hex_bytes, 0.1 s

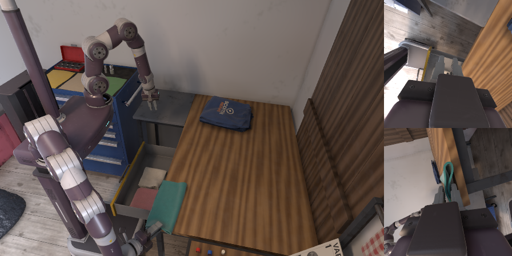R -117 1039 559, 61 23 76, -15 97 -18, 18. L -206 853 1225, 10 99 13, 99 -10 -2, 20. Base. Camera 1865, 2 64 77, 100 -3 0

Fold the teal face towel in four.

7FF806809800800800D5C800800800800800800CA0800800800
